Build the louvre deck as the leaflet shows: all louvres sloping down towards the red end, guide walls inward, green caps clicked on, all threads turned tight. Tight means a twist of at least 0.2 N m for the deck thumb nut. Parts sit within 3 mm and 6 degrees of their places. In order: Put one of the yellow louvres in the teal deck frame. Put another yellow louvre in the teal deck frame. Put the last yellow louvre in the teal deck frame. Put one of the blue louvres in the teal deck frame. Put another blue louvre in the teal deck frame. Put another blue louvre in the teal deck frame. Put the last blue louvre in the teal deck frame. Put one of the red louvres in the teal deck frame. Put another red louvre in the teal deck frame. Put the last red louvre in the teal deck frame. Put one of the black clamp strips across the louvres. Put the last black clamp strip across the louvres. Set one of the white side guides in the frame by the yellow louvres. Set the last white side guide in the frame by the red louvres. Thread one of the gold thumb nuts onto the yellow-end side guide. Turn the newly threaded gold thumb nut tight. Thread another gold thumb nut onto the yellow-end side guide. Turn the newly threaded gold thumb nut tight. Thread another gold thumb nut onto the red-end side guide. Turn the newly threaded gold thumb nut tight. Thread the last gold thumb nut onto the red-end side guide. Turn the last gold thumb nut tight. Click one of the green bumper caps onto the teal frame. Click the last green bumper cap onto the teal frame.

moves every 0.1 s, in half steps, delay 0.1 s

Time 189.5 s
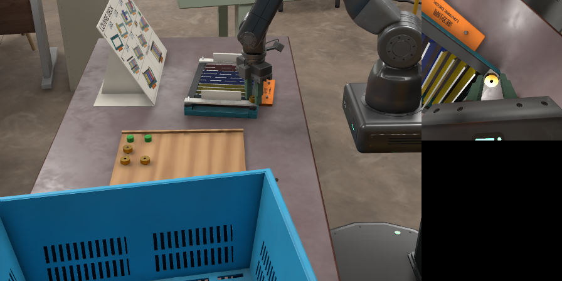C532 R531729666500600500568500426033e555584644

R503498500500386500500
R503498500500386500500
R501500498500386500500
R501498498500386500500
R503498500500386500500
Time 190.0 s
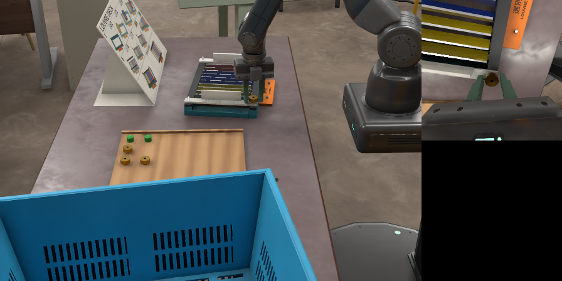C532 R531729666500600500598500521033e555584644

R502498501500386500500
R502500501500386500500
R501500498500386500500
R501498498500386500500
R503498500500386500500
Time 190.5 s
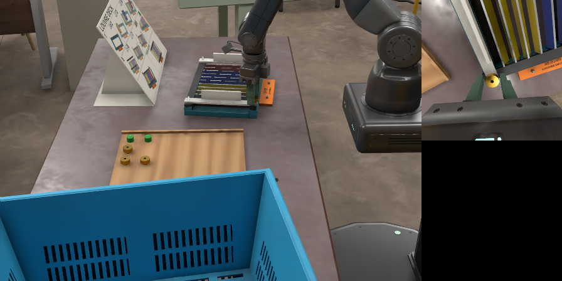C532 R531729666500600500530500595033e555584644

R503498500500386500500
R503500500500386500500
R501500498500386500500
R501498498500386500500
R501498498500386500500
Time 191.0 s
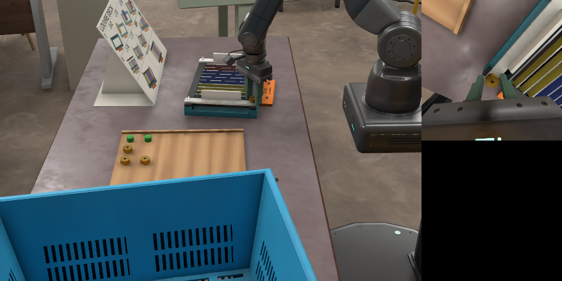C532 R532730666500600500433500574033e555584644

R502498501500386500500
R502500501500386500500
R503498500500386500500
R501498498500386500500
R501498498499392502500
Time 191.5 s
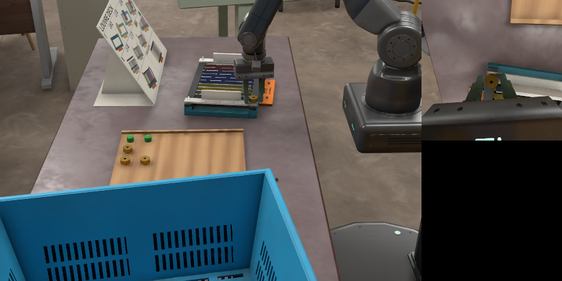C532 R531729666500600500401500489033e555584644

R501500498499432502500
R503500500500474500500
hold
R501498498500500500467
hold
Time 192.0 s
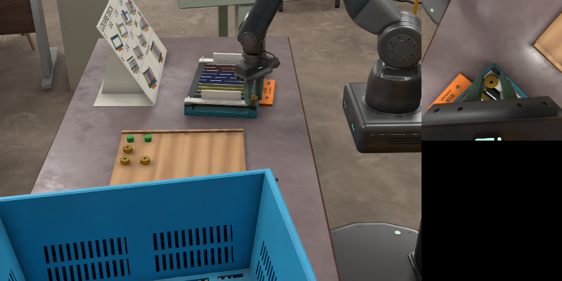C532 R532730666501600500426500433033e555584644

hold
hold
hold
hold
R500498500502508501500
R500498500502548501500
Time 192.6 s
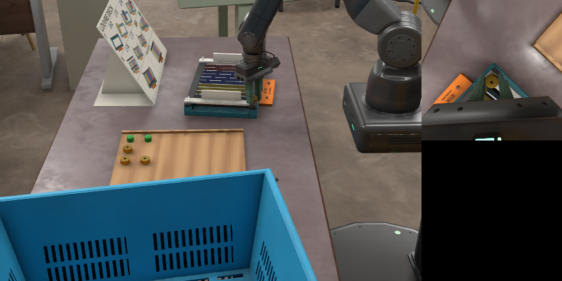C532 R532729666501600500425500434024e555584644

R500498500502590501500
R500498500502610501500
R500498500502612501500
R500498500502614501500
R502498501502614501500
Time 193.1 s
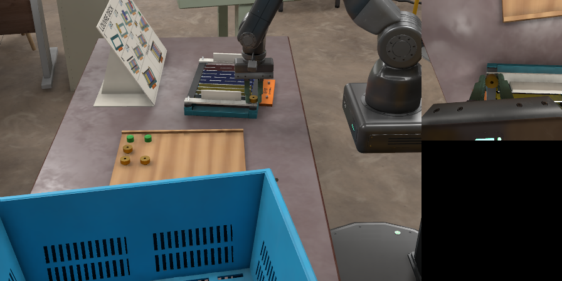C532 R531729666500600500401500512024e555584644

R502498501500614500500
R503498500500614500500
R503500500500614500500
R503500500500614500500
R506500499500614500500
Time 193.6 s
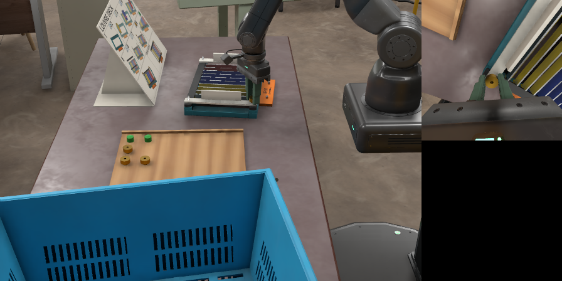C532 R531730666500600500461500592024e555584644

R506500499500614500500
R504500498500614500500
R505500496500616500500
R505500496500616500500
R505500496500614500500
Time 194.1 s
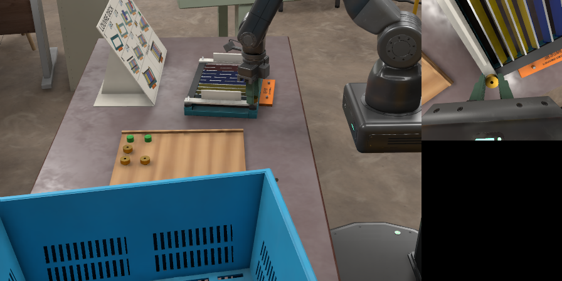C532 R531730667500600500560500580024e555584644

R504500495500614500500
R504500495500614500500
R504500495500614500500
R502500494500614500500
R502500494500614500500
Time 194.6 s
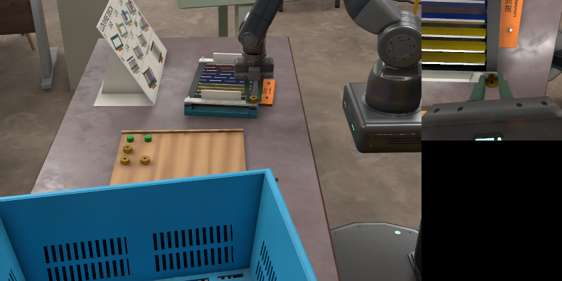C532 R532730667500600500599500488024e555584644

R502500494500614500500
R501500496499614502500
R499500494499614502500
R499500494499614502500
R499500494499606502500
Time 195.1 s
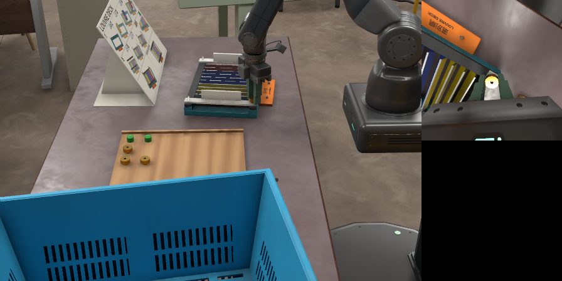C532 R532730667500600500539500408024e555584644

R498500496500568500500
R498500496500526500500
hold
hold
R498500496499500502510
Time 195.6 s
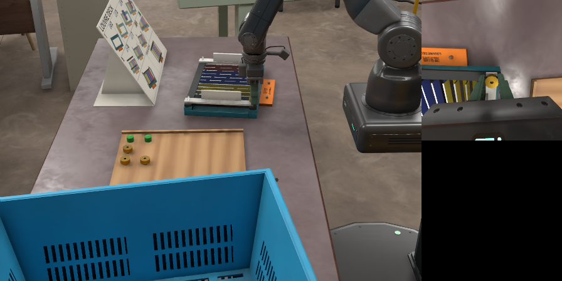C532 R532730666501600500499500400024e555584644

R498500496499500502509
hold
hold
R501500498500498500500
hold
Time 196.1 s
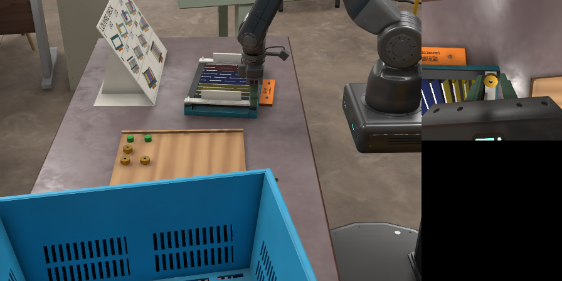C532 R531730666500600500499500400033e555584644

R503498500500492500500
R501498498500452500500
R501498498500410500500
R503498500500390500500
R503498500500388500500
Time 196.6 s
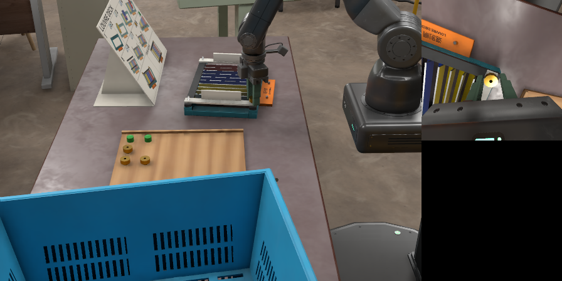C532 R531730666501600500542500409033e555584644

R502500501500386500500
R500500500500386500500
R501498498500386500500
R501498498500386500500
R503498500500386500500
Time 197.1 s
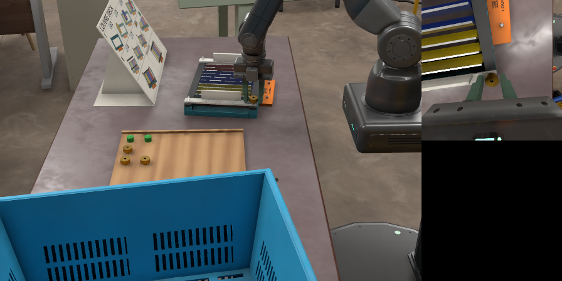C532 R531730666500600500600500490033e555584644

R503500500500386500500
R503500500500386500500
R503498500500386500500
R503498500500386500500
R501498498500386500500
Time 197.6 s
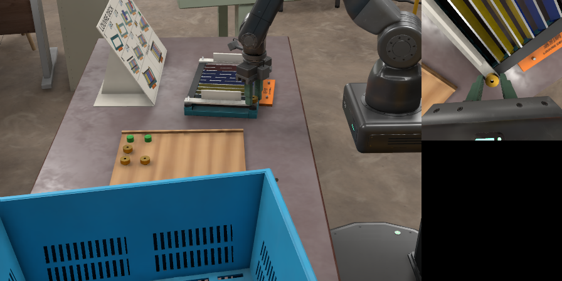C532 R532730666500600500558500581033e555584644

R501500498500386500500
R500498500500386500500
R502498501500386500500
R503498500500384500500
R501500498500384500500
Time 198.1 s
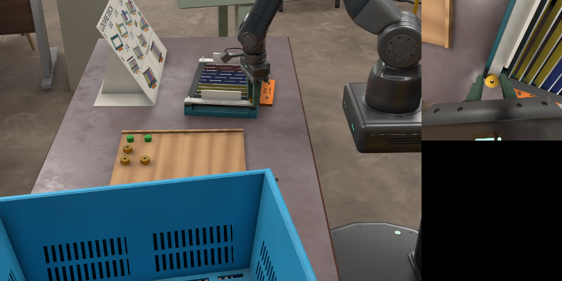C532 R531730666500600500459500591033e555584644

R501500498500386500500
R501498498502386501500
R503498500502386501500
R503498500500386500500
R503500500500386500500
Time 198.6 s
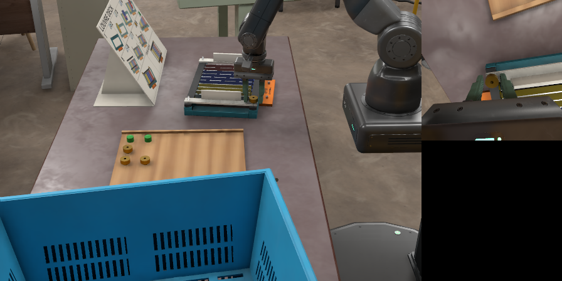C532 R532730666500600500400500510033e555584644

R500500500500386500500
R501498498500394500500
R501498498500432500500
R503498500
hold
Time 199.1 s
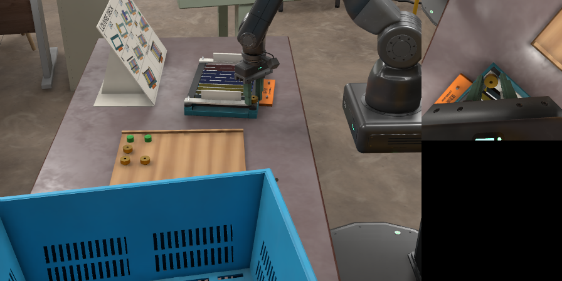C532 R531730666500600500425500434033e555584644

R502498501500500500467
hold
R501500498
hold
hold
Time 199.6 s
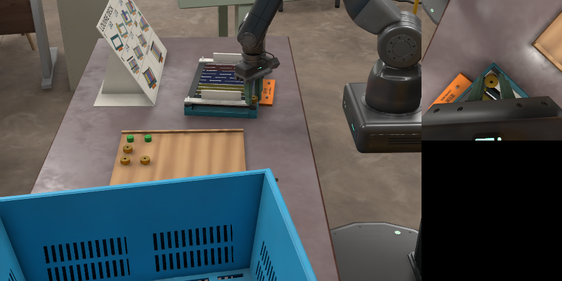C532 R532730666501600500425500433025e555584644

hold
R501498498500508503500
R501498498500546503500
R501498498500588500500
R501498498500610500500
R501498498500614500500
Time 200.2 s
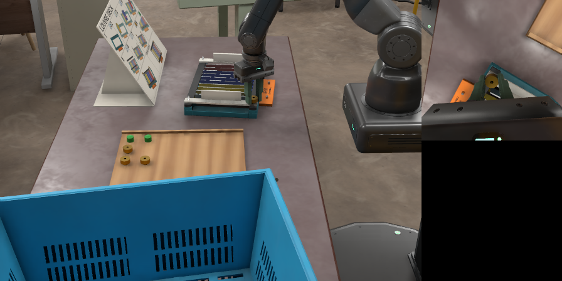C532 R532730666500600500408500461024e555584644

R501498498500614500500
R501498498500614500500
R503498500500614500500
R503498500500616500500
R503498500500616500500
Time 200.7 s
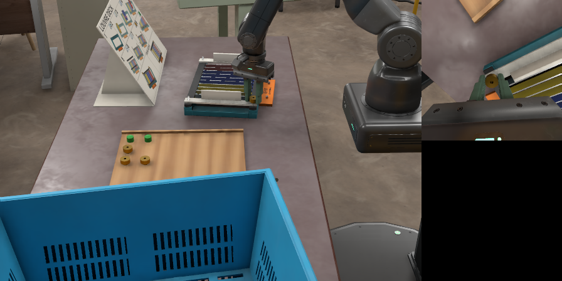C532 R531730666500600500414500551024e555584644

R504498498500614500500
R504500498500614500500
R504500498500614500500
R504500498500614500500
R504500498500614500500
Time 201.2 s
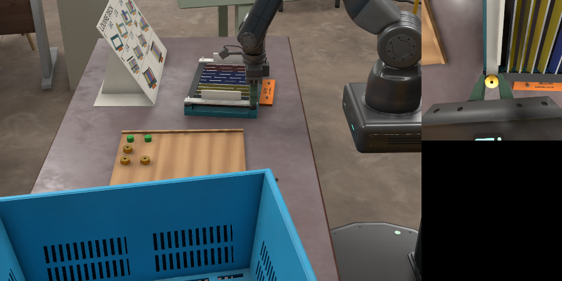C532 R531730666500600500512500599024e555584644

R502500497500614500500
R502500497500614500500
R502500497500614500500
R502500497500614500500
R502500497500614500500
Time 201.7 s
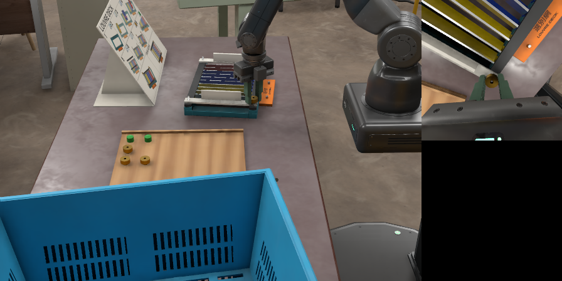C532 R531730667500600500592500539024e555584644

R502500497500616500500
R501500496500616500500
R501500496500614500500
R501500496500614500500
R501500496500614500500
